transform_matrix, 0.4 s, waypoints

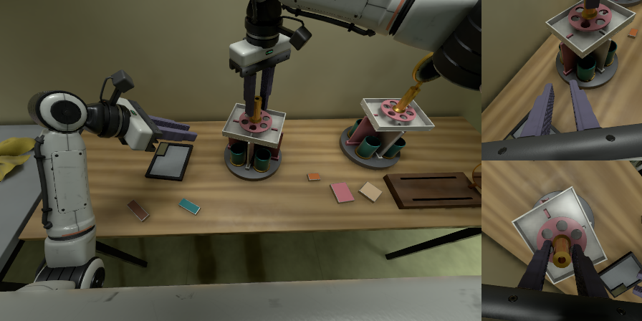R 557 -56 222, 0 0 -100, -56 83 0, 35. L 512 128 181, 46 -57 -68, -78 -62 -1, 26. Base. Camera 143 -2 563, 58 -2 -81, -3 -100 0
right matrix: -0.831 -0.556 0.003 0.557 -0.556 0.831 0.002 -0.056 -0.004 0.000 -1.000 0.222; gripper: 0.035
left matrix: 0.419 -0.784 0.459 0.512 -0.539 -0.621 -0.569 0.128 0.731 -0.009 -0.682 0.181; gripper: 0.026
base: 0.000 0.000 0.000

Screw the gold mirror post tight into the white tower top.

right matrix: -0.839 -0.544 0.003 0.557 -0.544 0.839 0.002 -0.056 -0.003 0.000 -1.000 0.222; gripper: 0.018
left matrix: 0.418 -0.784 0.459 0.512 -0.539 -0.621 -0.569 0.128 0.731 -0.009 -0.682 0.181
